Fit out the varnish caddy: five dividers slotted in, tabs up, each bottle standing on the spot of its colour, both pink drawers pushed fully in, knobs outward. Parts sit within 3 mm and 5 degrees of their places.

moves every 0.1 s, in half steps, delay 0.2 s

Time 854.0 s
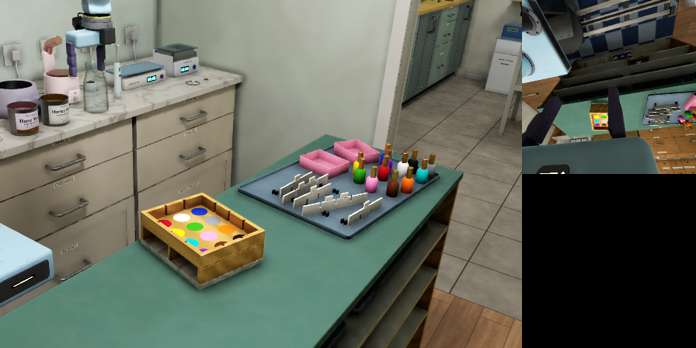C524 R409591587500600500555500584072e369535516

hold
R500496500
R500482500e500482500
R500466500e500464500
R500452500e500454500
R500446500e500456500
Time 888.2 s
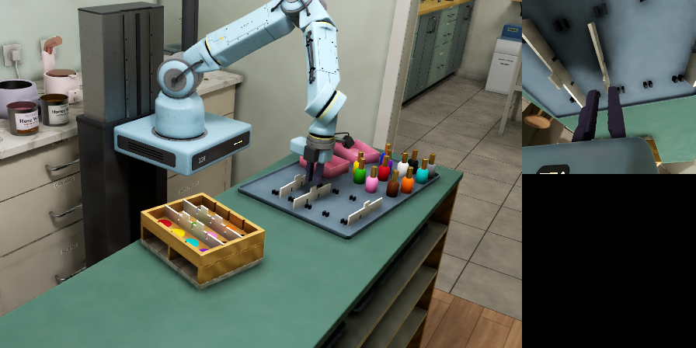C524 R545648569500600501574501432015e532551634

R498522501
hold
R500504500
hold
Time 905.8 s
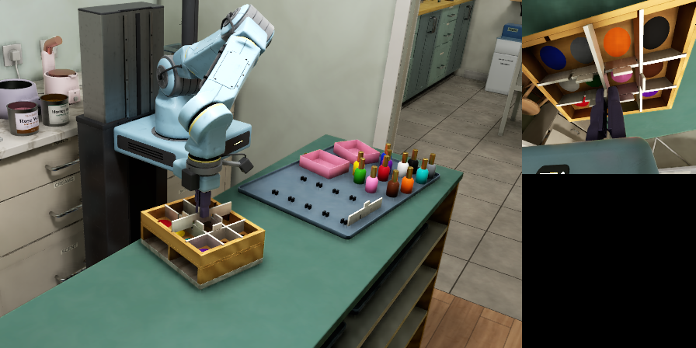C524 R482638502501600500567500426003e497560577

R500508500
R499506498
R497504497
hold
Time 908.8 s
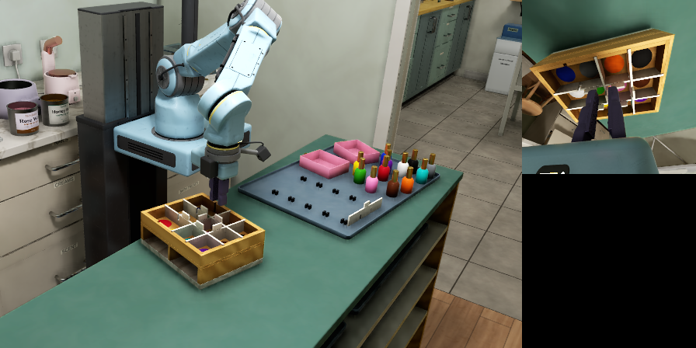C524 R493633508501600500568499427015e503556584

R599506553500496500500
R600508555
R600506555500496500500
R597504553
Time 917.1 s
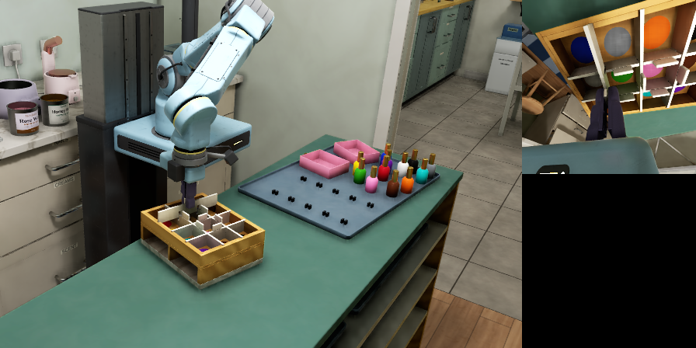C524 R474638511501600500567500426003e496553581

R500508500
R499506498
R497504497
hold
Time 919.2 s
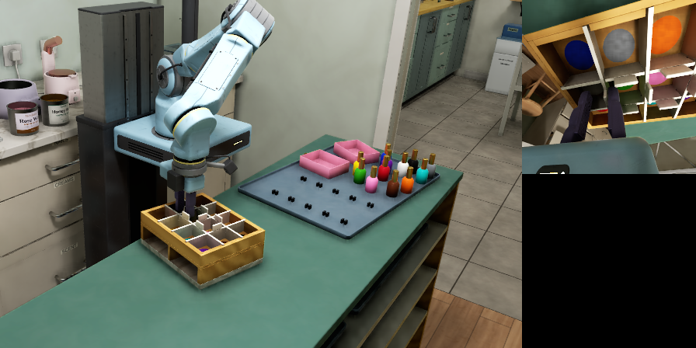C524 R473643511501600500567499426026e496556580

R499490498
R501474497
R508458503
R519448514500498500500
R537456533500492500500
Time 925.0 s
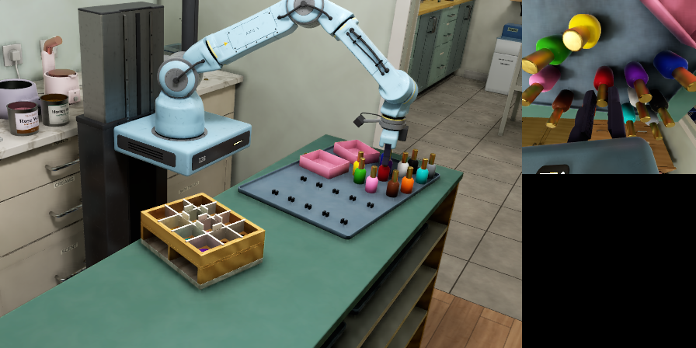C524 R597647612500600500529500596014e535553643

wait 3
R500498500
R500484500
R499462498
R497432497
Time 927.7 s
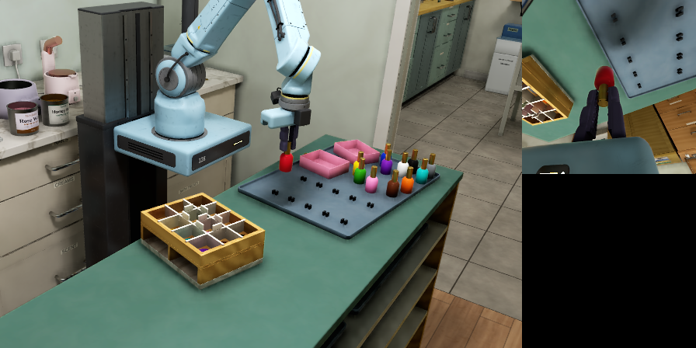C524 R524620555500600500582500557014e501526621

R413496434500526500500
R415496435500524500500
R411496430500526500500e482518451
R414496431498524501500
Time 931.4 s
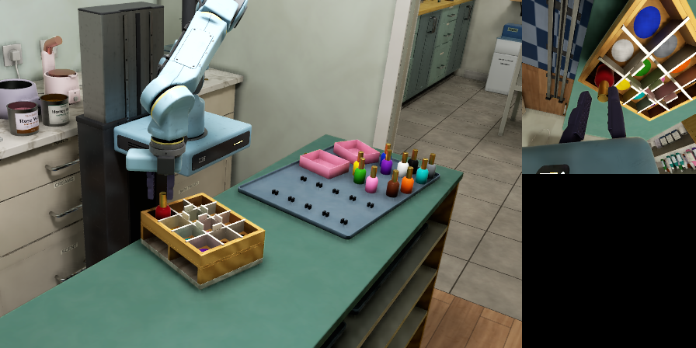C524 R463630508500600499600500507026e481544581

R565484560500488500500
R579498572500482500500e540464561
R579502572500478500500
R579504572500476500500
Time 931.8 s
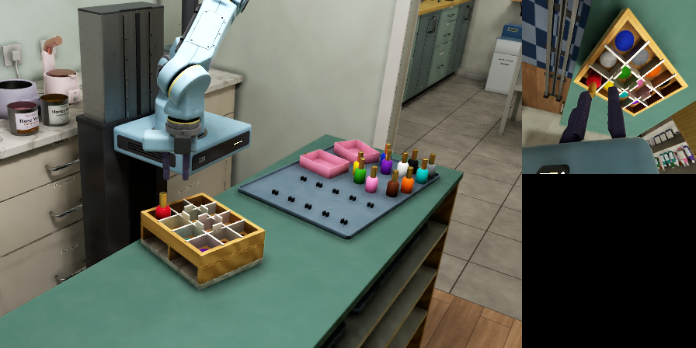C524 R472624516500600499599500511026e485538588

R577504572500474500500
R580504575502474499500
R579504572502474499500
R579504572500474500500
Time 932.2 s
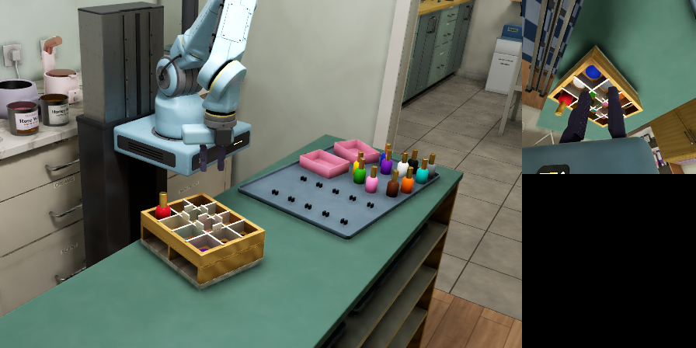C524 R489625532501600499596500529026e492531601

R579504574500474500500
R579504574501474502500e525488552
R578504570501474502500e526492548
R581504571500474500500e521492546
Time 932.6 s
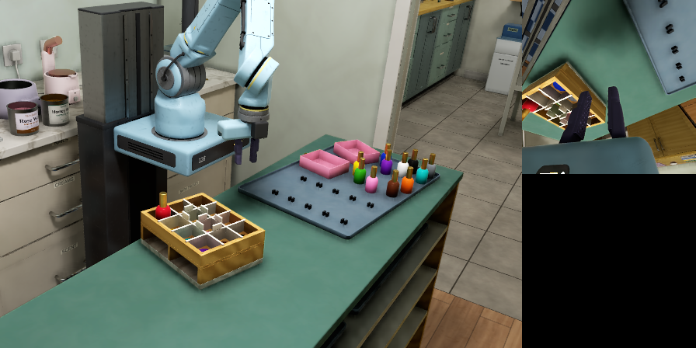C524 R506626548501600499588500547026e496526613

R579502574502474499500e518494544
R579504574502474499500
R579504574500474500500
R579504572500474500500
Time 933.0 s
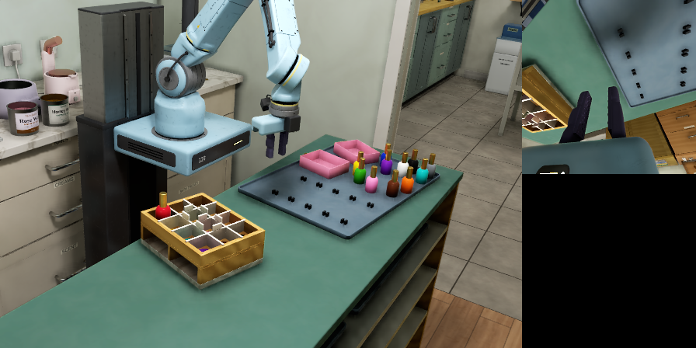C524 R523627563500600500578500563026e501525623

R579504574500474500500
R582504575500472500500
R577504572500474500500
R579504574502474499500
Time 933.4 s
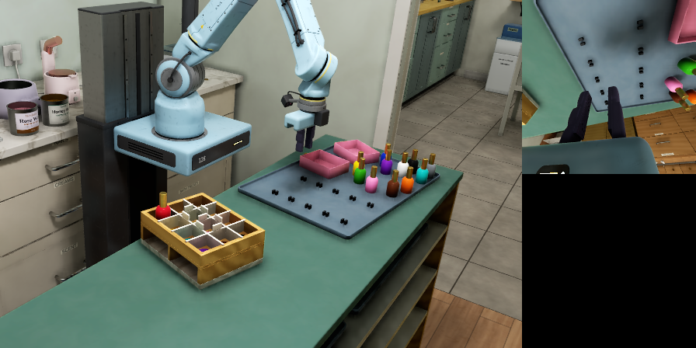C524 R540627579500600500564500577026e505525632

R579504572502474499500e529516536
R579504572500474500500
R579504574500474500500
R578504570500478500500
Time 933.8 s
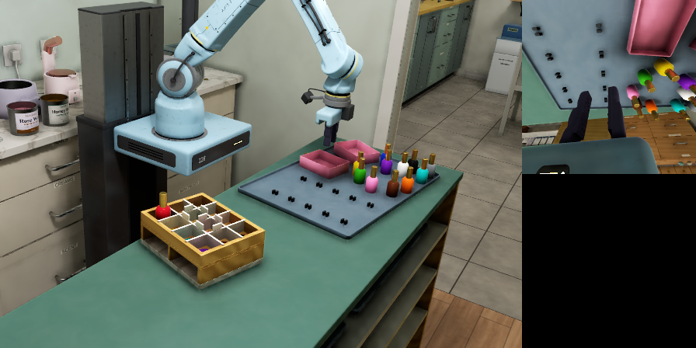C524 R557628595500600500547500588026e511527639

R575506569500484500500
R560516558500490500500
R546524544
R526526522
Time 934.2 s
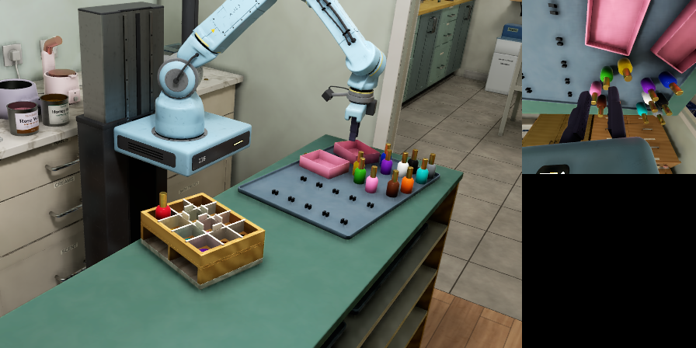C524 R574629610500600500532500595026e517532646

R510524509
R500514500
hold
R500500500500498500500
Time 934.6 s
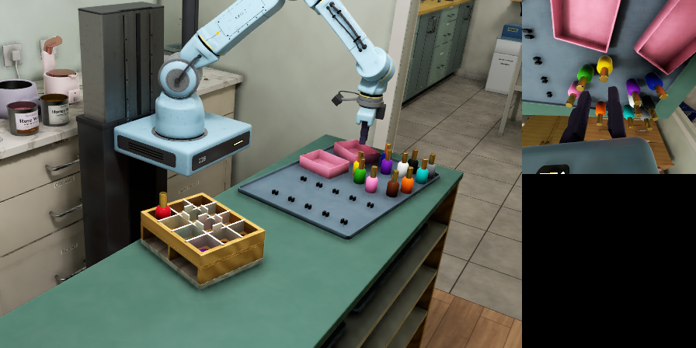C524 R580634616499600500530500595026e522536648

R500500500
hold
hold
hold
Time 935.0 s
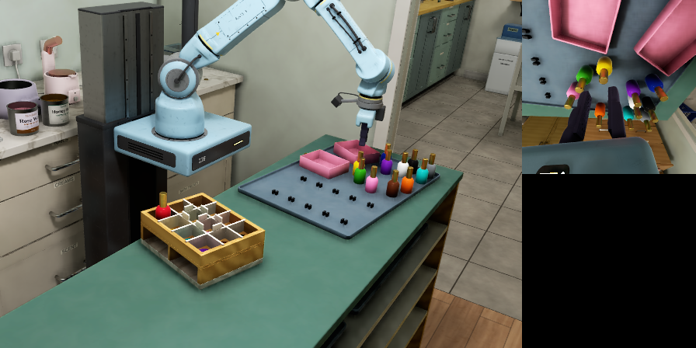C524 R580635616500600500529500596026e522537648

R500510500
R499520503
R499526503
R500526500
R499530498
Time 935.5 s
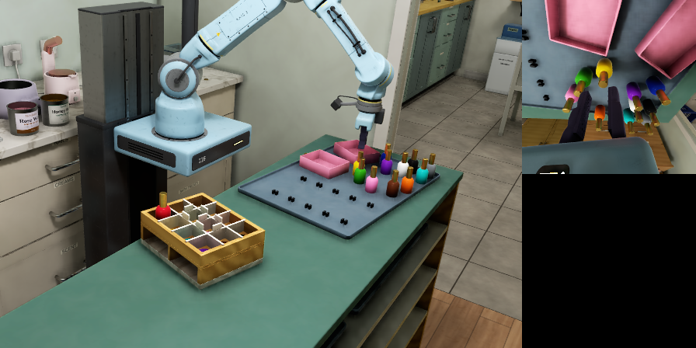C524 R580638617499600500529500596026e523537648

R499534498
R499530498
R500520500
R500510500
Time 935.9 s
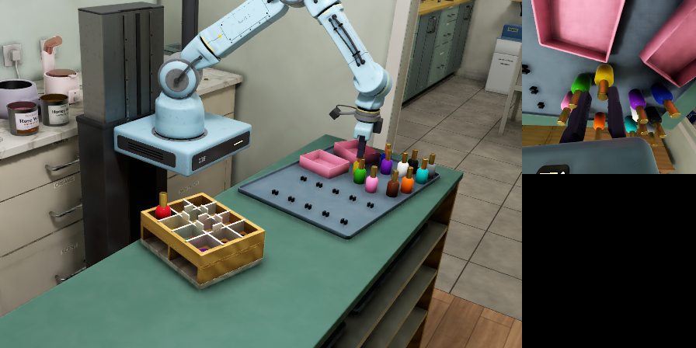C524 R580645616499600500529500596026e527541647

hold
hold
R500500500500500500474
hold
hold
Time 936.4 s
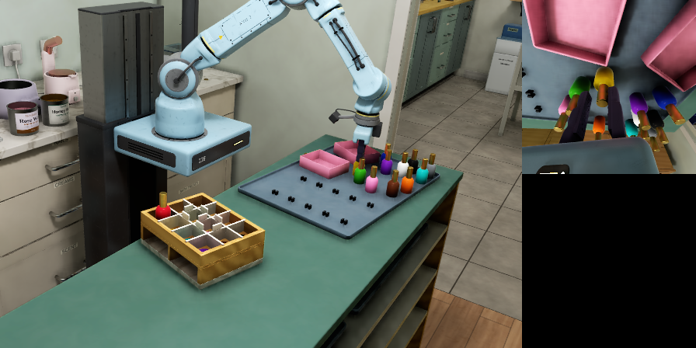C524 R580647616500600500529500596026e527542646

hold
hold
hold
R500498500
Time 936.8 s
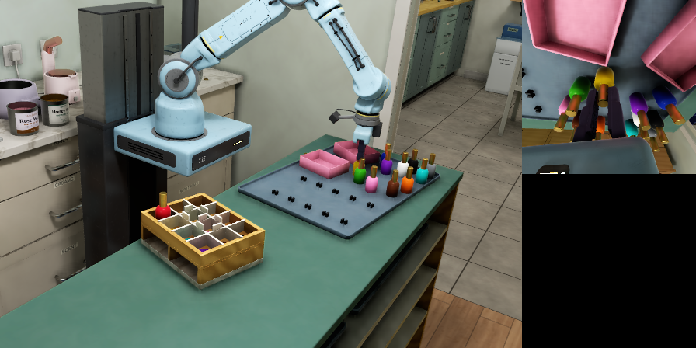C524 R580647616499600500529500596014e527542646

R500484500
R500464500
R500436500
R498414496e467462514
R491414489
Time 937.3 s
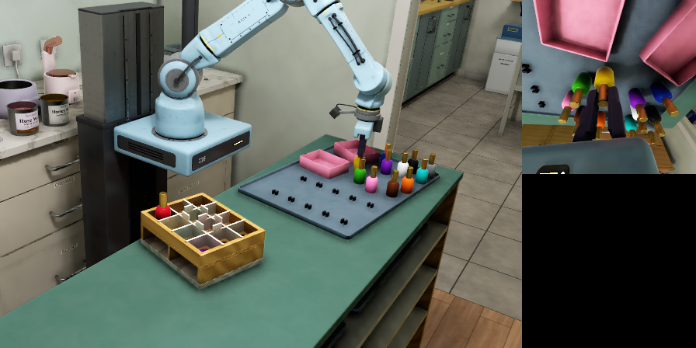C524 R580641616499600500529500596014e526540647

R478432477500502500500
R456456451500508500500
R439480434500512500500
R428492423502516499500
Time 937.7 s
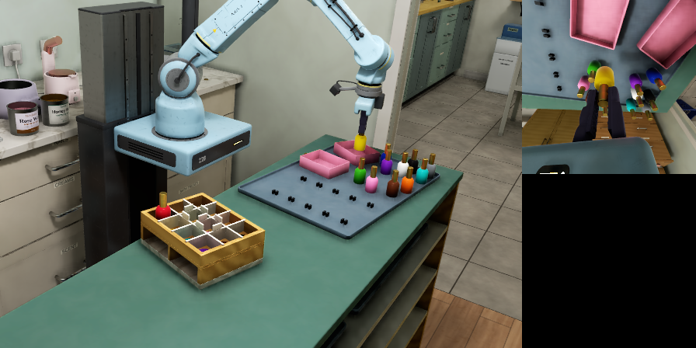C524 R577625612500600500531500595014e518532648

R428496423500520500500
R427496422500522500500
R426496420500524500500
R426494420500526500500
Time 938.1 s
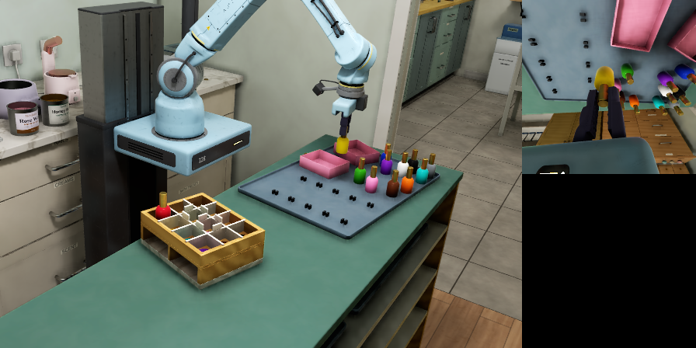C524 R562623596500600501543499590014e511527641

R426496424501526502500e484496470
R428496423500524500500e486498471
R427496422498524501500e484500466
R425494420498526501500e482500460
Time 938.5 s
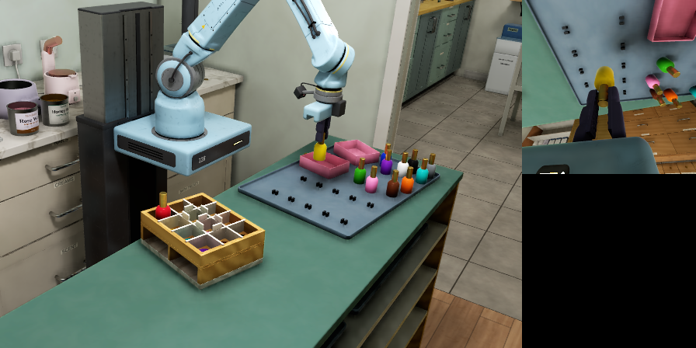C524 R546622579500600501559499581014e506525633

R425494422500526500500e485504457
R427496422500526500500
R427496422500526500500
R427496422500524500500
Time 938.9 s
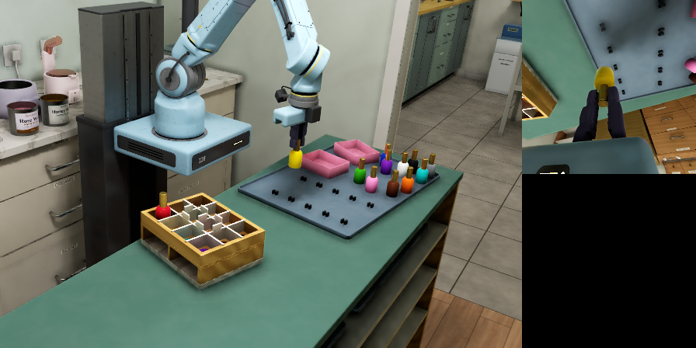C524 R530621562501600501573499568014e502525625

R425494420500524500500
R425496422500526500500
R427496422498526501500
R427496422500526500500
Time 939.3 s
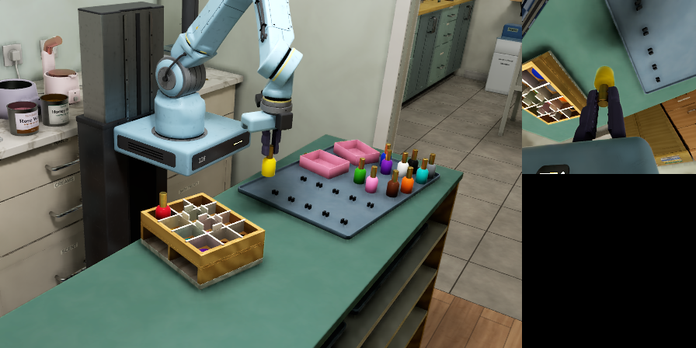C524 R514620545501600501585499553014e499527615

R428496423500524500500
R427496422500524500500e486530443
R427496422500526500500
R427496422500526500500
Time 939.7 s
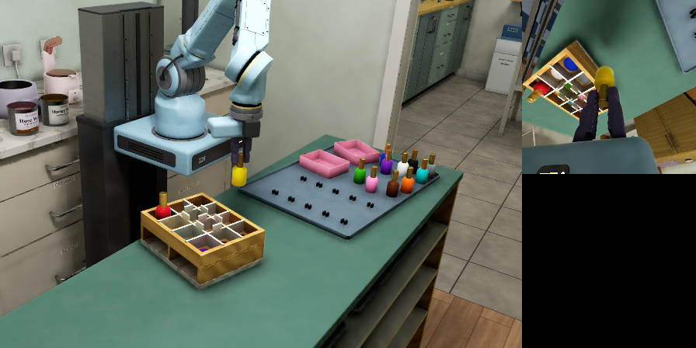C524 R498619528501600501593499536014e494532603

R425494422498524501500
R429496425498520501500
R431498426500516500500
R442508437500510500500
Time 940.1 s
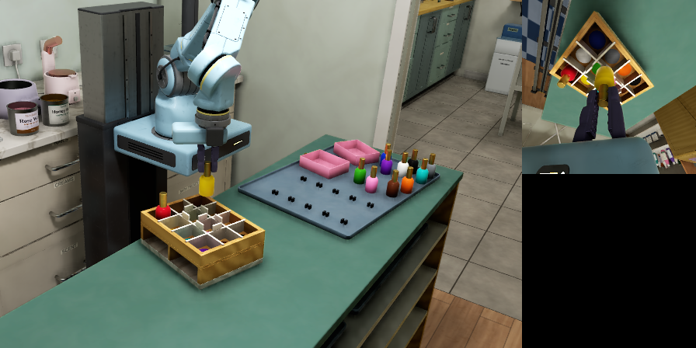C524 R482618512501600500598499518014e489539589

R459518456500506500500
R479524476
R492524490
R499514498
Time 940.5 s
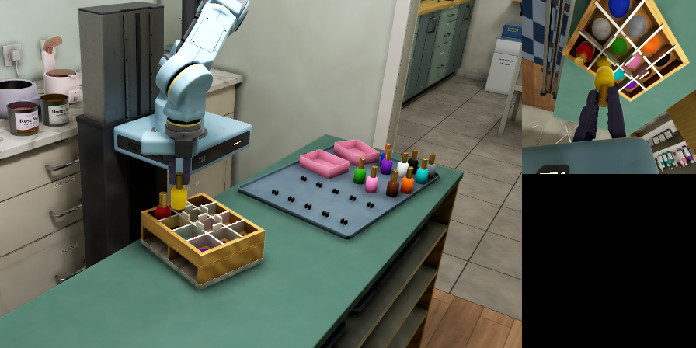C524 R471621500501600501599499511014e482548578

hold
hold
hold
R501514502
R501532502
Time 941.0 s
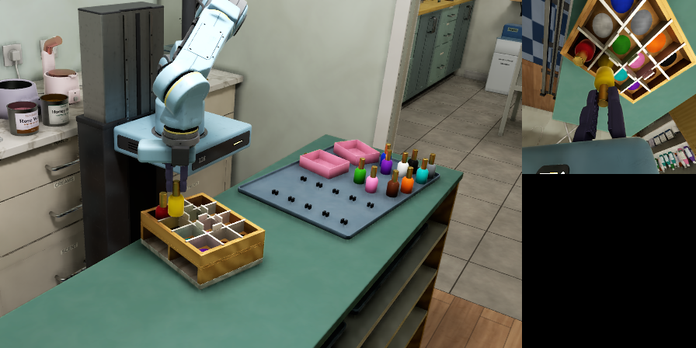C524 R471624499501600501599499511014e481550576

R501546502
R501546502e510518492
R500536500e510516494
R502524499e507512495
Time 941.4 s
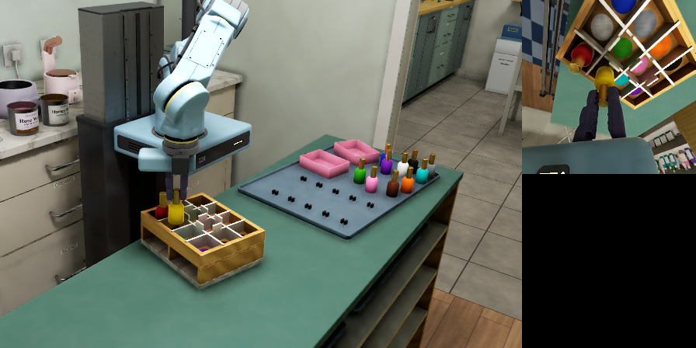C524 R471629499501600501599499511014e482552575

hold
hold
R500500500
hold
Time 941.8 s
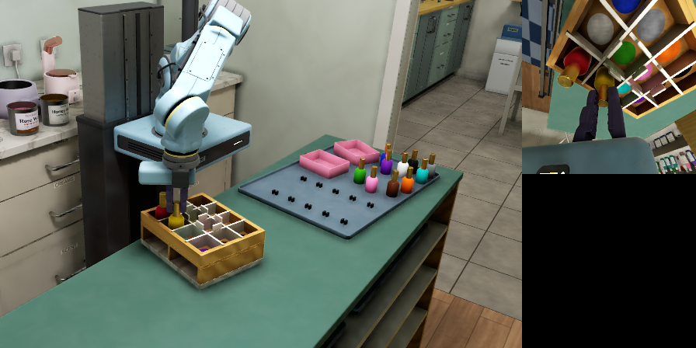C524 R471635499500600501599499511014e484555574

R500500500500500500512
hold
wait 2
R500498500
R500484500
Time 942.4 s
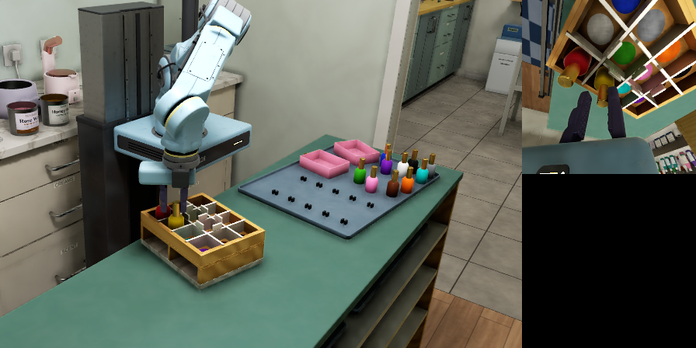C524 R471635499501600501599499511026e484554574

R503466503
R512452508
R525450518500498500500
R549466536500496500500
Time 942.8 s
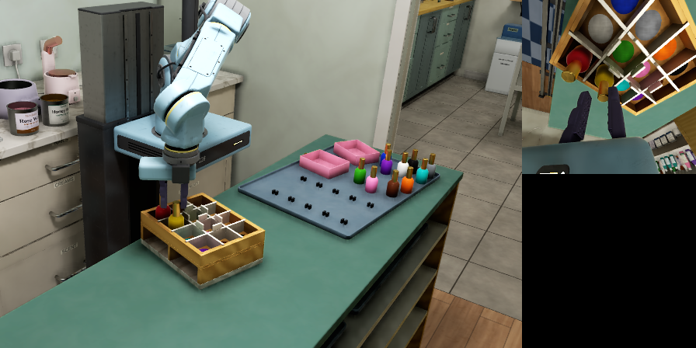C524 R471631499501600501599499511026e483553575

R572488555498492501500
R588500563498486501500
R589502565500482500500
R589502565499480498500e544474556
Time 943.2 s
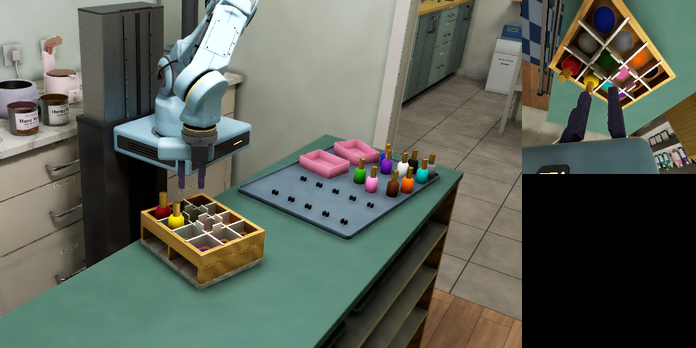C524 R481624507500600500599500514026e488545583

R586504564499478498500
R586504564500478500500
R589504565498478501500
R592502566498476501500
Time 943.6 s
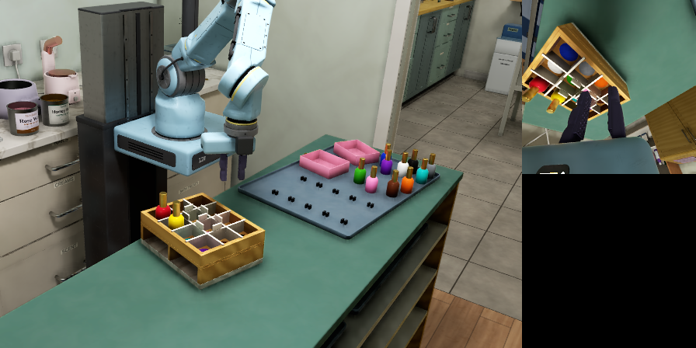C524 R500625521501600499596499529026e498539595

R590504567499476498500
R589504565499476498500
R589504565499478498500
R588504563500478500500e531500546
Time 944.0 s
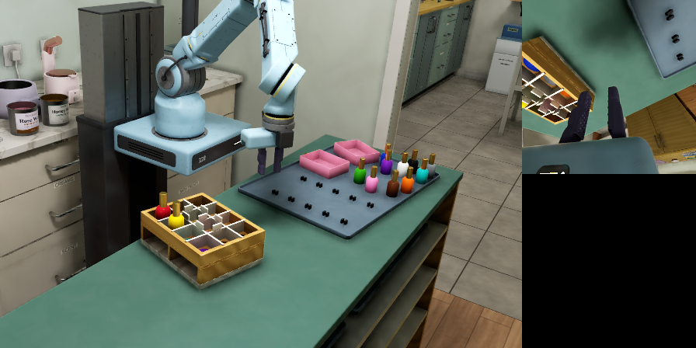C524 R520626535502600498589499545026e504536606

R589502565500476500500e533504545
R592502566499476498500
R592504566499478498500
R589504565497478499500
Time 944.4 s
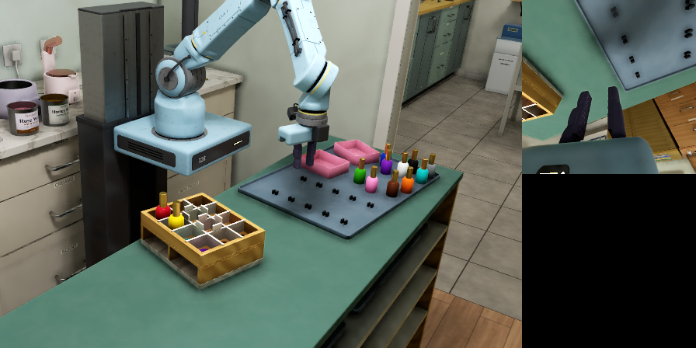C524 R539626549502600498580499560026e511535616

R589504565497476499500
R589504565499476498500
R592504566500476500500
R589504565500478500500
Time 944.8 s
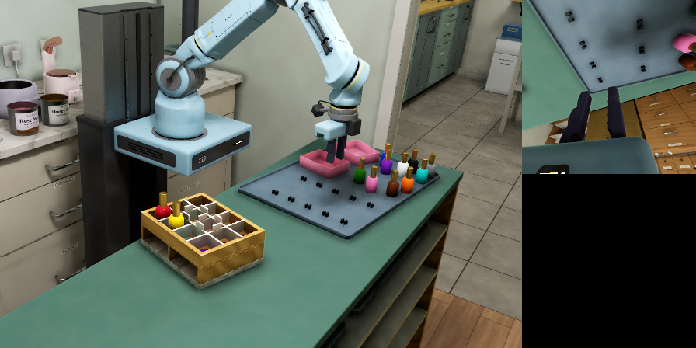C524 R558627563503600497569500573026e516536624

R589502565499478498500
R588502563499478498500e534528531
R590504567499476498500e536532531
R590504567499476498500e535534527
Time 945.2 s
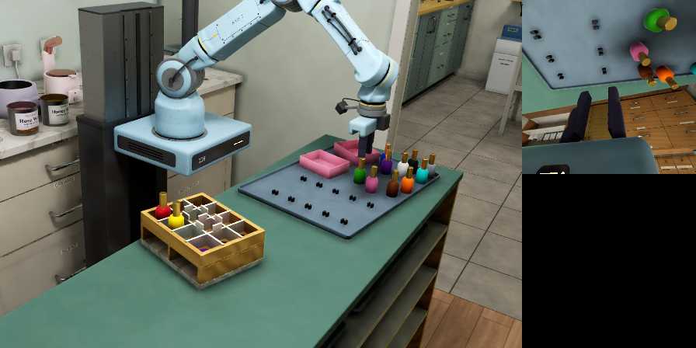C524 R578628578504600497555500583026e523541630

R586504564499478498500
R589504565499478498500
R589504565501480497500
R586502564501482497500
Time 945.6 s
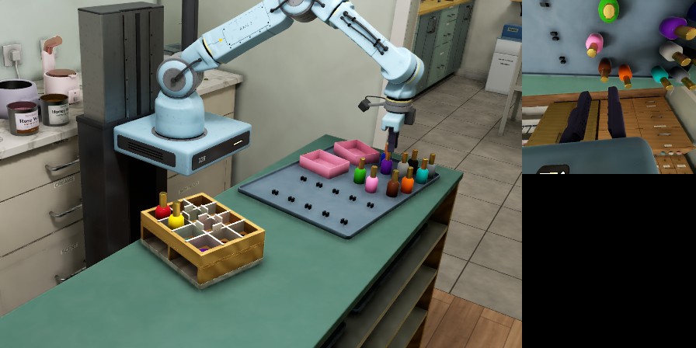C524 R599629594506600498538500593026e533551637

R586506564499486498500
R571514553500492500500
R553522539500496500500
R530526520
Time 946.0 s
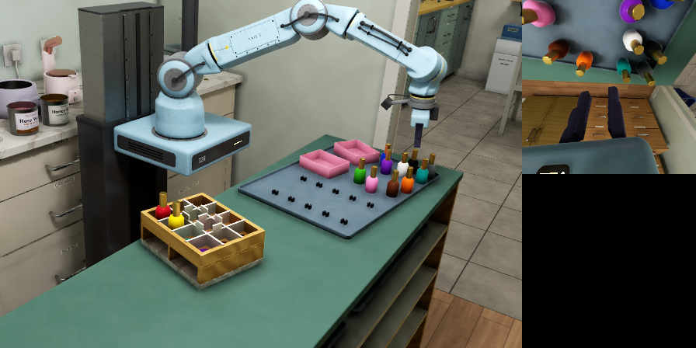C524 R616629606507600498527500596026e539561639

R512526508
R503516501
hold
hold
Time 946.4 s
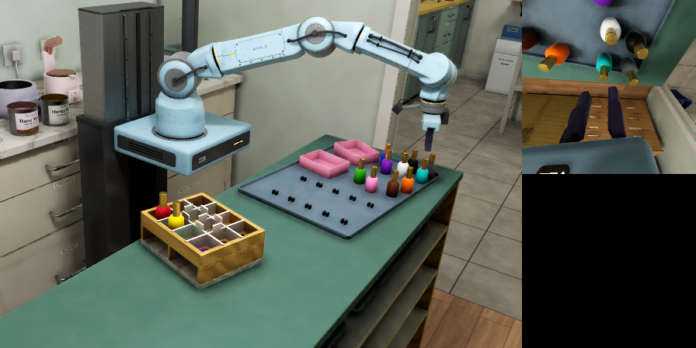C524 R624634612507600498525500597026e544571639

hold
hold
R500510500
R501520502
R501526502
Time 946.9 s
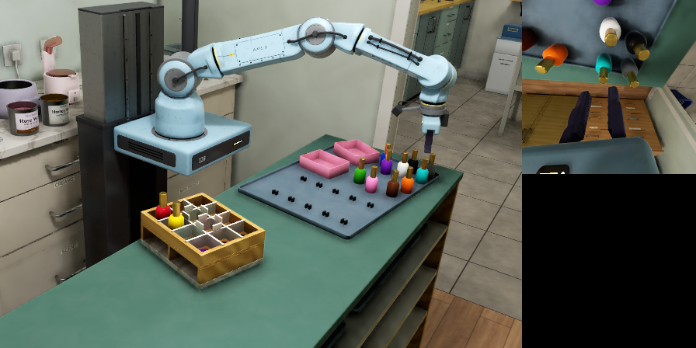C524 R624635612507600498525500597026e544571639

R500524500
R499528498
R501534497
R501532497
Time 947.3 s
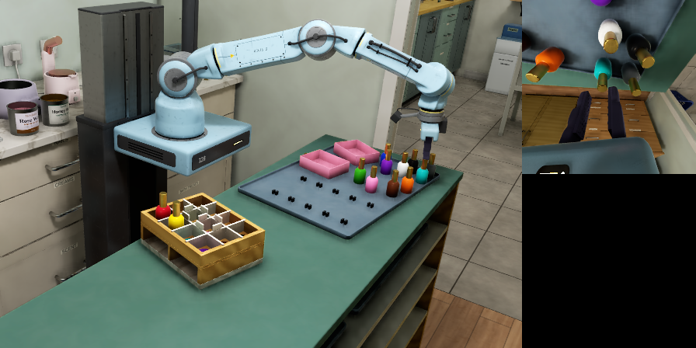C524 R624641612507600498525500597026e545573640

R499522498
hold
R500502500
hold
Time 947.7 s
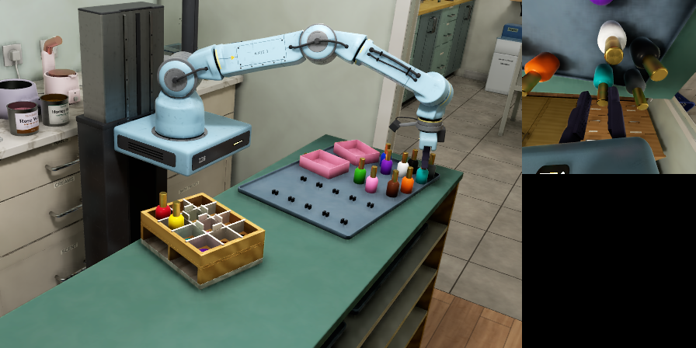C524 R623646611507600499525500597026e546576639

hold
R500500500500500500474
hold
hold
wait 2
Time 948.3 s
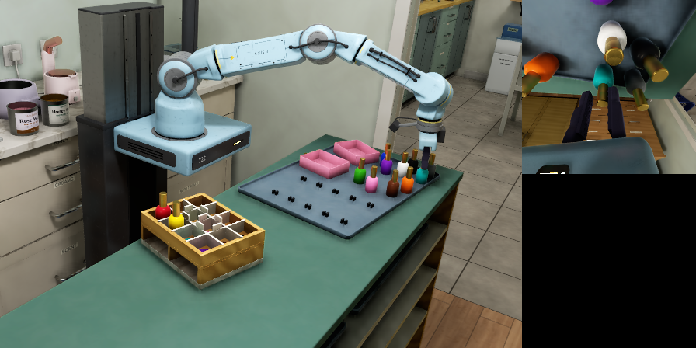C524 R624646611507600498525500597018e546576639

hold
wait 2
R500490500
R500476500
R499450498
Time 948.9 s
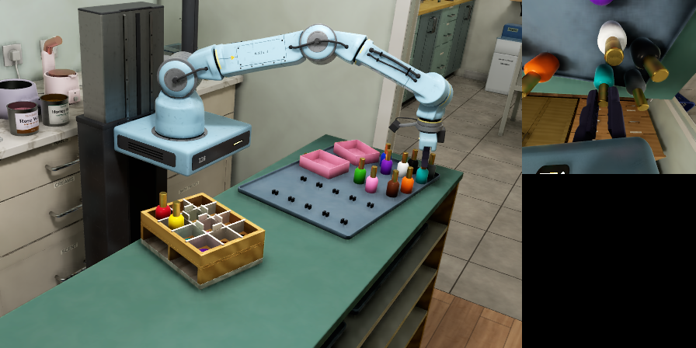C524 R624646611507600499525500597014e546576639

R498422496
R486412486
R466420470500502500500
R444442453500506500500e464428497
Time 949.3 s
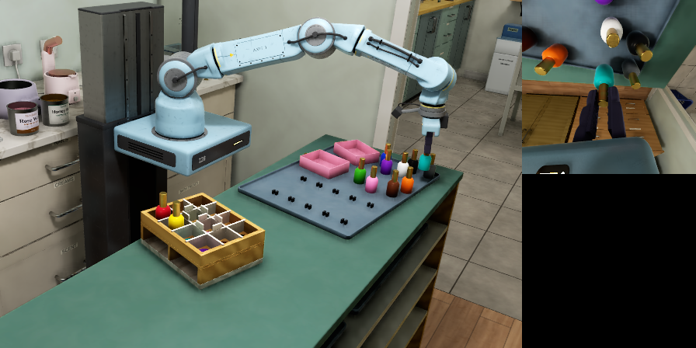C524 R623631610507600498525500597014e543569639

R428468441500510500500e462428496
R421488437500514500500
R418494430500518500500
R418496430500520500500
